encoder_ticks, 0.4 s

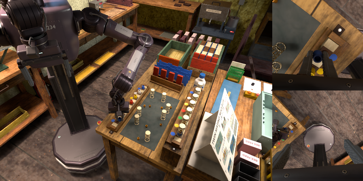R joints 165 -1 -141 98 -24 68 -165, 443 -12 495, 0 0 -100, 0 -100 0, 110. L joints 50 57 -76 107 -75 -27 110, 382 244 63, 1 0 -100, -40 -92 -1, 19. Torso joints 791. Base. Camera 986 46 864, -66 33 -68, 43 90 2
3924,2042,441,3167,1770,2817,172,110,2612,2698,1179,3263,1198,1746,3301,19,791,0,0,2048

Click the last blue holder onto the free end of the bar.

3924,2041,441,3166,1770,2817,172,110,2601,2691,1182,3288,1189,1735,3376,9,791,0,0,2048
